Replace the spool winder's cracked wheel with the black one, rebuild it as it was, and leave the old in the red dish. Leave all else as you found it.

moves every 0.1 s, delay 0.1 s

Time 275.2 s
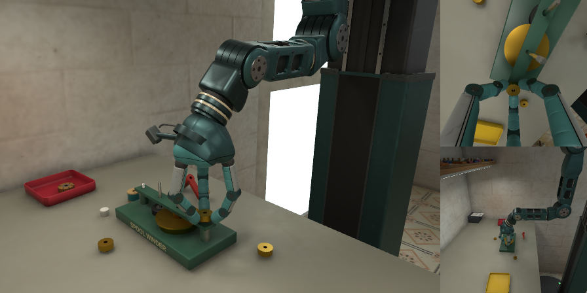C518 R494566370500600500587500549021t500481652i516509652m484509652e551499427

R500501499500554500500t500508497i489494495m510494495
R499500499500560500500
R499500499500563500500
R499500499501564500500i489494494
R499500499501564500500
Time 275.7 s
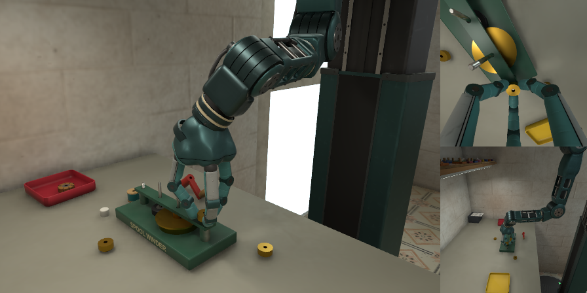C518 R494566369500600499583500444020t500481652i516509652m484509652e543498415

R499500500501557499500
R499500500501534499500
R499500500501513499500
hold
hold
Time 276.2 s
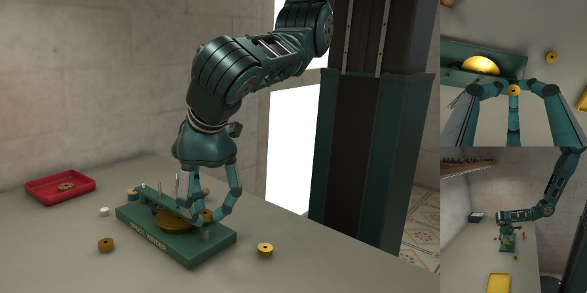C518 R494566369500600501543501410020t500481652i516509652m485509652e537495407

R499499500t500505498i493496497m507496497
R499499500499496500500t500501499i498499499m502499499
R500499500499475500500t500499500i501500500m499500500
R500499500499452499500t500499500i501501500m499501500
R500499501500439499500t500498500m498501500
